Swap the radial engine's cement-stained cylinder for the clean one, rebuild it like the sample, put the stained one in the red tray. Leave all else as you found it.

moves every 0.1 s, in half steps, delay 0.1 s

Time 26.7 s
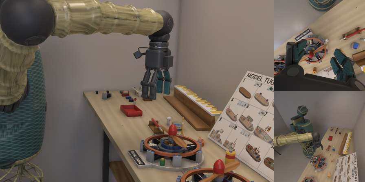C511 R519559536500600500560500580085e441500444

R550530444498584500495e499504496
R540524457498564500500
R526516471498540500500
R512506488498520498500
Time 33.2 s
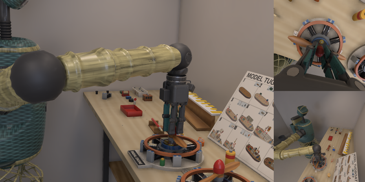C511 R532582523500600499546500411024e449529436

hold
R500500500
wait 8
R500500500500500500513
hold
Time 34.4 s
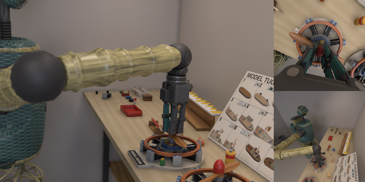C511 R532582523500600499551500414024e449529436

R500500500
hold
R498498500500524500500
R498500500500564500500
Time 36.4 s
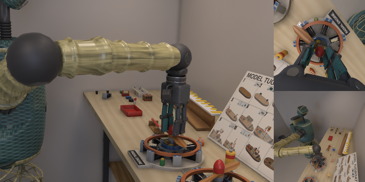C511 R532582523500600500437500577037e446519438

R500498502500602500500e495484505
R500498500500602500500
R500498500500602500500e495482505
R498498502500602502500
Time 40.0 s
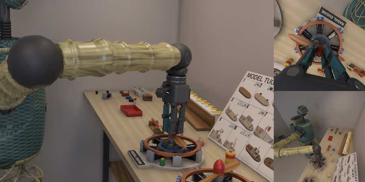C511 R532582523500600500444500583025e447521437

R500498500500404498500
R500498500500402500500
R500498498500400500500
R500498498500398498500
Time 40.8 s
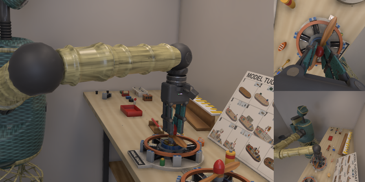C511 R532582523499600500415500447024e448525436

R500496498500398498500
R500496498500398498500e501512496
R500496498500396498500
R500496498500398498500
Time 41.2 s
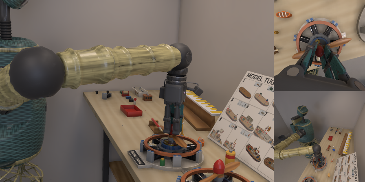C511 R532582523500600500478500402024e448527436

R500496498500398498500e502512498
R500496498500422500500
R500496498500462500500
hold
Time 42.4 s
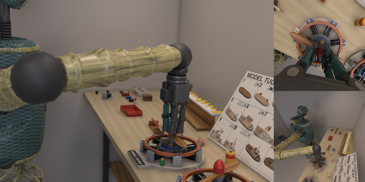C511 R532582523500600500553500415024e449529435

hold
R500500500500502500512
hold
R500498498500504500500
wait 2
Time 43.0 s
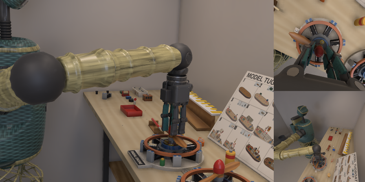C511 R532582523500600500551500414036e449529435

R498500502500528500500
R498500502498570500500
R500498502498594500500
R500498502500602500500e500494502
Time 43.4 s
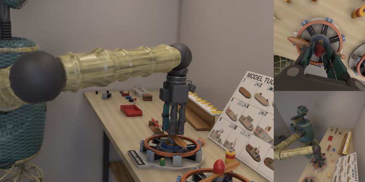C511 R532582522500600500528500404036e448528435

R500500502500604500500
R500500500500602500500
R500498502500602500500e498492502
R498498502500604500500
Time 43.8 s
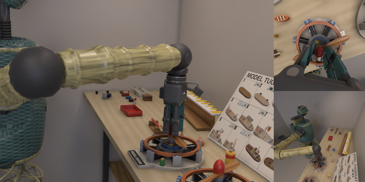C511 R532582523500600500452500412036e448526436

R500498502500602502500
R500498502500602502500e499490504
R500498502500602500500
R500500500500602500500
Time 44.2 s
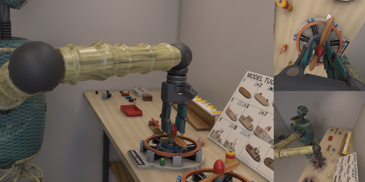C511 R532581523500600500404500472036e447524437

R500498500500604500500e497486504
R500498502498604502500
R498500502500602502500e499488504
R500500502500602500500
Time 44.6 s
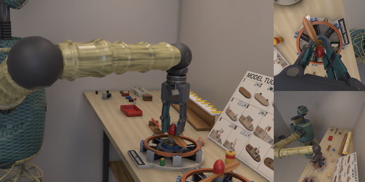C511 R532582523500600500413500549036e447520437

R500500500500602500500
R500498502500604500500e497486506
R498498502500602500500
R500500500500602502500e497484506
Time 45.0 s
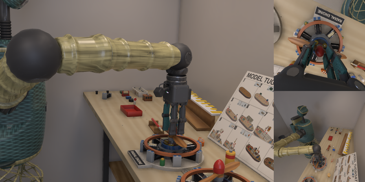C511 R532582523500600500473500596036e446517438

R500498500500602502500
R500498502498602502500e497480508
R500498502498602500500
R500500502500602500500
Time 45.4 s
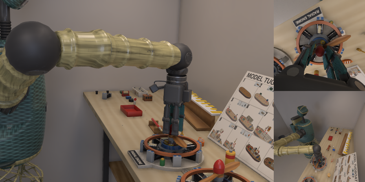C511 R532582523500600500549500587036e445513440

R500498502500604500500e495476507
R500496502500604500500
R500500500500602500500e494474511
R498498502500602500500
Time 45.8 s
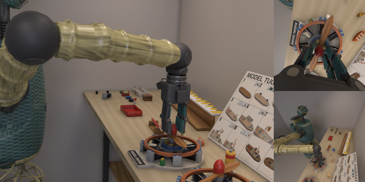C511 R532582523500600500596500526036e444507442

R498498502500602500500e494470515
R500498502500590500500
R500500500500550500500
hold
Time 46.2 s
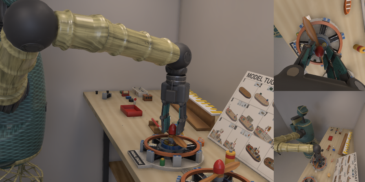C511 R532582523500600500589500454036e442501445

R500498502500502500500
R500498502500500500482
hold
hold
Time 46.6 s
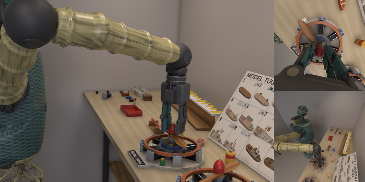C511 R532582523500600500585500448035e442500446

hold
R500500500500486500500e503510494
R500500500500448500500e506524489
R500500500500412500500e512554475
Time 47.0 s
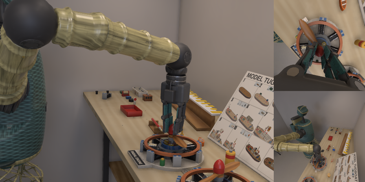C511 R532581523500600500588500452024e442500445

R500500500500398500500e512566469
R500500500500398500500e511550479
R500500500500398498500
R500500500500398498500e503524490
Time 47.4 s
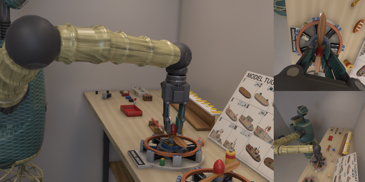C511 R532581523500600500598500521024e445511440

R500498500500398500500
R500498500502398500500e503522492
R500498500500398498500
R500498500500396498500e503522492
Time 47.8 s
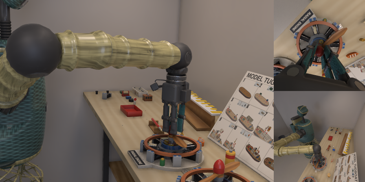C511 R532581523500600500554500584024e446516439

R500498500500396500500
R500498500500398500500
R500498500500398500500e503518492
R500498498500398500500
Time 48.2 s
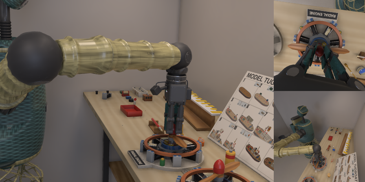C511 R532581523500600500478500598024e446519438

R500498498502400500500
R500498500502402498500
R500498500500404498500
R500498498500402500500
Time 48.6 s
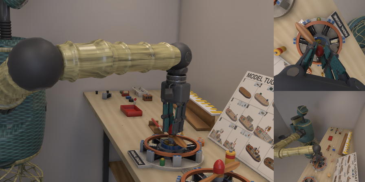C511 R532581523500600500417500555024e447522437

R500498498500398500500
R500498498500396498500
R500498498500398498500e503516496
R500498498500398498500
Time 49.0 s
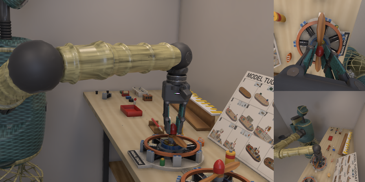C511 R532581523499600500402499481024e447523437

R500498500500396498500
R500498500500396498500
R500496498500398498500e501514496
R500496498500398498500
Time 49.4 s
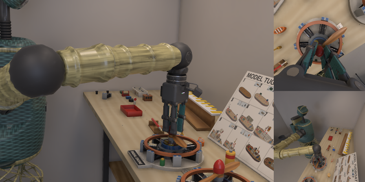C511 R532581523499600500436499423024e448526436

R500496498500396498500
R500496498502398498500
R500496498500398500500e503514496
R500496498500424500500
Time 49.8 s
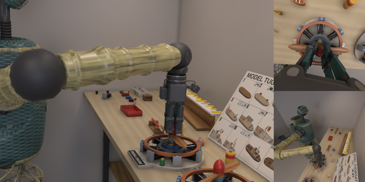C511 R532581523500600500519500402024e448528436

R500496498500468500500
hold
R500496498500500500500
hold
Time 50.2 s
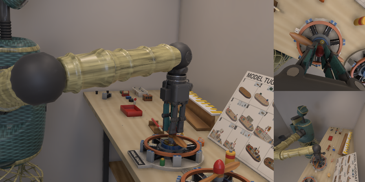C511 R532581523500600500551500414024e449529435

R500500500500500500500
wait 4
R500500500500500500500
hold
hold
hold
R500500500500502500512
R500498500
R500498498
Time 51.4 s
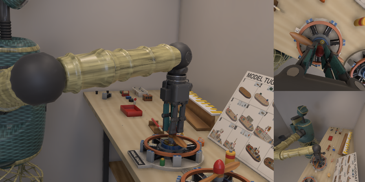C511 R532581523500600500552500415024e449529435

R498498500500502500500
R498500502500514500500
R500500502500554500500
R500498502498588500500
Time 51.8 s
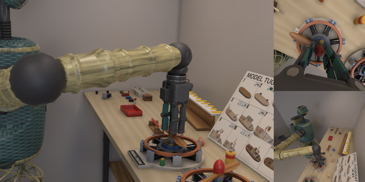C511 R532581523500600500548500412036e448530435

R500498502498600500500e500492502
R500498502500602500500
R500500500500602502500
R500500500500602502500
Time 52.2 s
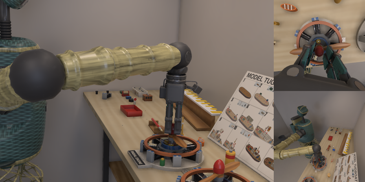C511 R532581523500600500478500403036e448527436

R500498502500604500500e496494499
R498498502500604500500
R498500502500602500500
R500498502500602500500e496490501
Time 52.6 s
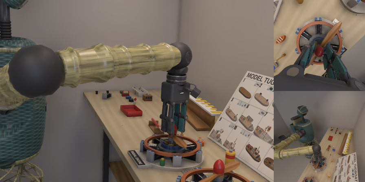C511 R532581523500600500421500439036e448525436

R500498502500602500500
R500500500500604502500e499490504
R500500500500604502500
R500498502498602500500
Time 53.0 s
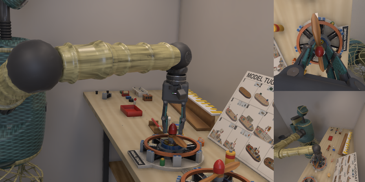C511 R532581523500600500403500523036e447523437

R500498502498602500500e499488504
R500498502500604500500
R500500500500602502500
R498498502500602502500e497484506
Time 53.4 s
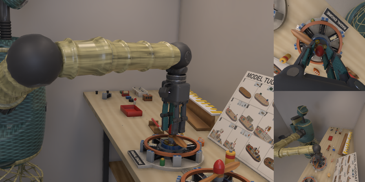C511 R532581523500600500448500585036e446520437

R500498502500602500500
R500500500500602500500
R500498500500602500500e495482505
R499498504500602500500
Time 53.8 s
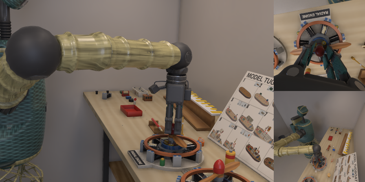C511 R532581522500600500524500597036e445515439

R500500502500602500500e497482506
R500498502500602500500
R498500500500604502500e495478509
R498498500500604502500
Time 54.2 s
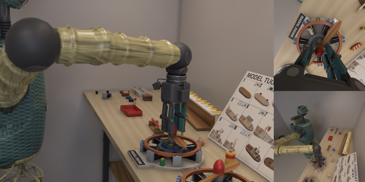C511 R532581523500600500585500552036e445511440

R500498502500602500500e494474511
R500498502500602500500
R500500502500600500500e496472514
R500498502500568500500
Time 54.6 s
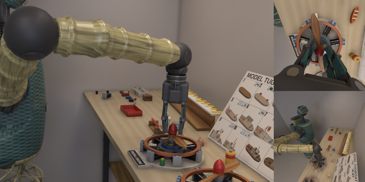C511 R532581523500600500597500476036e443505443

hold
R500500500500504500500
R500500500500500500482
hold
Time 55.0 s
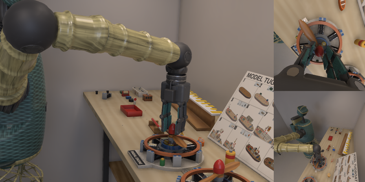C511 R532581523500600500585500448036e443502444

hold
hold
R500498500498496500500
R500498500498464500500e503512494
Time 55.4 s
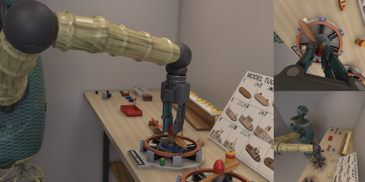C511 R532581523500600500585500448024e443502444

R500498500500424500500
R500498500500402500500e506530485
R500498500500398498500
R500498500500398498500e504530486
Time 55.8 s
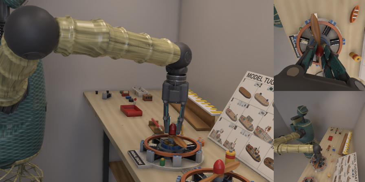C511 R532581523500600500600500494024e444506442

R500498500500398498500
R500498500500396500500e506528489
R500498500500396500500
R500498500502398498500
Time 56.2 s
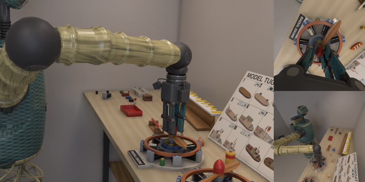C511 R532581523500600500581500559024e445512440

R500498500500398498500e503522492
R500498500500398498500
R500498500500396500500e503520492
R500498500500396500500
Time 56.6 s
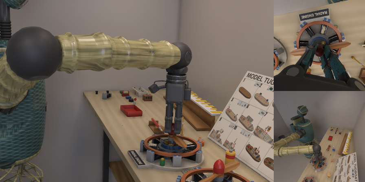C511 R532581523500600500516500599024e446517438

R500496500500398500500
R500496500500398498500e501518494
R500496498500398498500
R500496498500398500500
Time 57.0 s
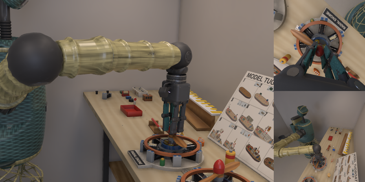C511 R532581523500600500433500574024e447520437

R500496498500398500500e503514494
R500496498500398498500
R500496498500396498500
R500496498500396500500e502510498
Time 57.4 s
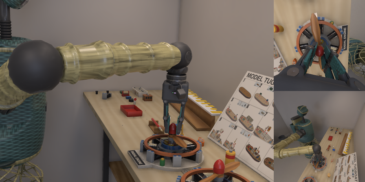C511 R532581523500600500401500515024e447523436

R500496498500398498500
R500496498500398498500
R500496498500396498500e501512496
R500496498500398498500
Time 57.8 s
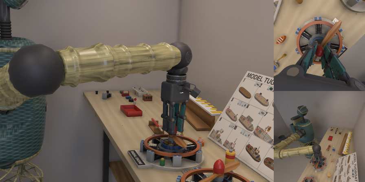C511 R532581523500600500426500433024e448525436

R500496498500398498500
R500496498500396498500e501512496
R500496498500396498500
R500496498500398500500
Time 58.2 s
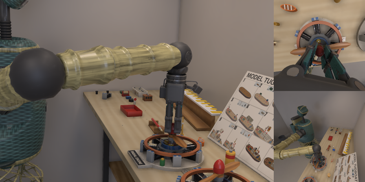C511 R532581523500600500496500400024e448528436

R500496498500418500500
R500496498500458500500e500506498
hold
hold
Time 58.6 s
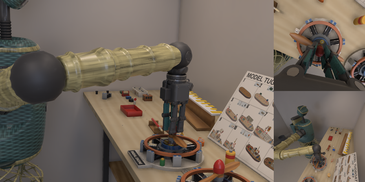C511 R532581523500600500551500414024e449529435

R500498500500500500500
hold
hold
hold
R500500500500500500500
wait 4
R500498500500502500512
R500498498500504500500
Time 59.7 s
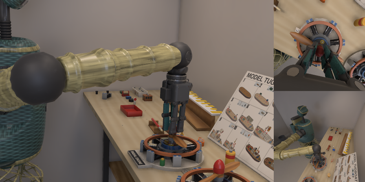C511 R532581523500600500553500415024e449529435

hold
hold
R500498502500524500500
R500498502500564500500
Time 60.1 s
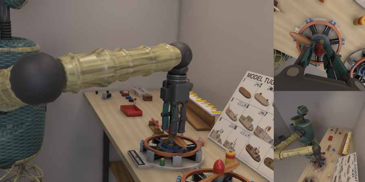C511 R532581522500600500551500414036e449529435

R498498502500590500500
R498500502498598500500e500494502
R500500502498600502500
R500500502500598502500
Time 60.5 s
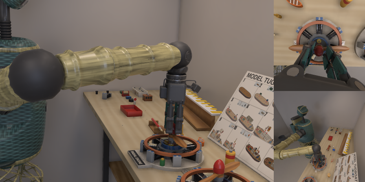C511 R532581523500600500493500400036e448528436

R500498502500598500500
R500498502500600500500e496494499
R500500502500600500500
R500498500500598500500
